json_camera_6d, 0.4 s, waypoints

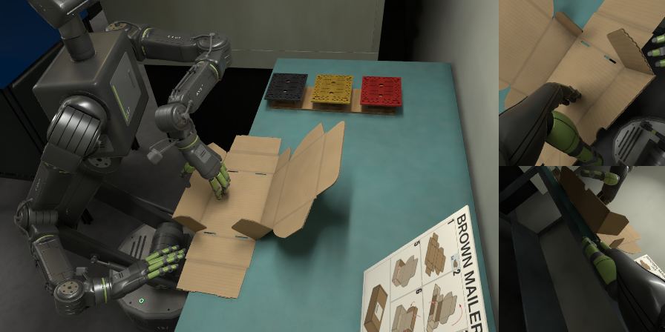R -221 305 1050, 69 48 55, 57 -82 -1, 28, tips 56 104 75, 27 143 97, 4 150 106, -18 145 97, -40 123 85. L -130 51 1112, -15 55 82, -87 -47 15, 96, tips 15 12 123, 21 -106 124, 4 -106 125, -12 -107 122, -28 -103 103. Base. Camera 1690, -11 -71 -69
{"right": {"position": [-0.221, 0.305, 1.050], "rotation": [-0.445, -0.321, 0.836, 0.575, -0.818, -0.008], "gripper": 0.028, "thumb": [0.056, 0.104, 0.075], "index": [0.027, 0.143, 0.097], "middle": [0.004, 0.150, 0.106], "ring": [-0.018, 0.145, 0.097], "little": [-0.040, 0.123, 0.085]}, "left": {"position": [-0.130, 0.051, 1.112], "rotation": [-0.466, 0.694, -0.549, -0.872, -0.467, 0.150], "gripper": 0.096, "thumb": [0.015, 0.012, 0.123], "index": [0.021, -0.106, 0.124], "middle": [0.004, -0.106, 0.125], "ring": [-0.012, -0.107, 0.122], "little": [-0.028, -0.103, 0.103]}, "base": [0.000, 0.000, 0.000]}

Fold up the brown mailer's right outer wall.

{"right": {"position": [-0.190, 0.315, 1.051], "rotation": [-0.447, -0.320, 0.835, 0.576, -0.818, -0.006], "gripper": 0.028, "thumb": [0.056, 0.104, 0.075], "index": [0.027, 0.143, 0.097], "middle": [0.004, 0.153, 0.102], "ring": [-0.018, 0.145, 0.097], "little": [-0.040, 0.123, 0.085]}, "left": {"position": [-0.115, 0.065, 1.123], "rotation": [-0.474, 0.692, -0.544, -0.868, -0.472, 0.155], "gripper": 0.096, "thumb": [0.015, 0.012, 0.123], "index": [0.021, -0.106, 0.124], "middle": [0.004, -0.106, 0.125], "ring": [-0.013, -0.107, 0.122], "little": [-0.028, -0.104, 0.102]}, "base": [0.000, 0.000, 0.000]}
